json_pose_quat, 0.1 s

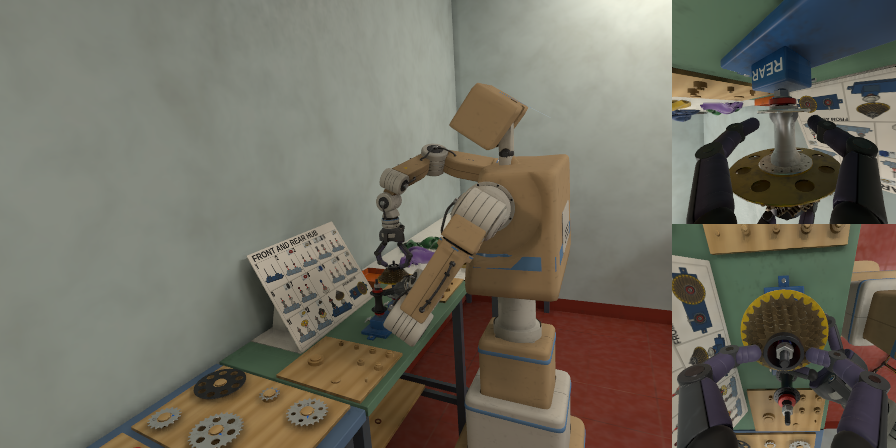R 404 -56 968, 1 0 -100, -100 9 -1, 47, tips 0 -32 130, 0 31 130. L 399 -52 887, 68 -60 -42, 66 75 0, 56, tips 0 36 146, 0 -37 146. Base. Camera -199 1174 1426, 54 -81 -20, -84 -53 -11
{"right": {"position": [0.404, -0.056, 0.968], "rotation": [0.004, -0.674, 0.739, -0.003], "gripper": 0.047, "thumb": [0.000, -0.032, 0.130], "index": [0.000, 0.031, 0.130]}, "left": {"position": [0.399, -0.052, 0.887], "rotation": [0.504, 0.298, 0.788, -0.189], "gripper": 0.056, "thumb": [0.000, 0.036, 0.146], "index": [0.000, -0.037, 0.146]}, "base": [0.000, 0.000, 0.000]}

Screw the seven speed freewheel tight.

{"right": {"position": [0.404, -0.057, 0.971], "rotation": [0.004, -0.675, 0.738, -0.002], "thumb": [0.000, -0.033, 0.131]}, "left": {"position": [0.399, -0.053, 0.887], "gripper": 0.055, "index": [0.000, -0.036, 0.146]}}
